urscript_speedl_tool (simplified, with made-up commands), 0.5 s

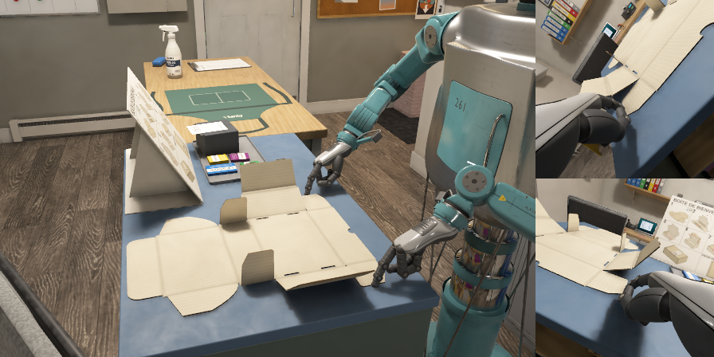R 163 582 1073, 1 91 -41, -97 -8 -21, 0, tips 33 78 94, 26 112 121, 5 40 64. L 270 576 695, -4 98 -19, 96 10 27, 0, tips 33 -78 94, 27 -111 122, 5 -41 64. Base. Camera 1430, 0 45 89, 100 0 0

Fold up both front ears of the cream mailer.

right: speedl(in_tool([0.042, 0.004, -0.035, 0.00, 0.34, 0.02]), a=5)
right: rq_move(255)
right: set_thumb([0.000, 0.000, 0.000])
right: set_index([0.006, -0.003, 0.001])
right: set_middle([0.000, 0.000, 0.000])
left: speedl(in_tool([0.000, 0.000, 0.000, 0.00, 0.00, 0.00]), a=5)
left: rq_move(255)
left: set_thumb([0.000, 0.000, 0.000])
left: set_index([0.002, 0.003, 0.000])
left: set_middle([0.000, 0.000, 0.000])
set_base([0.000, 0.000, 0.000])
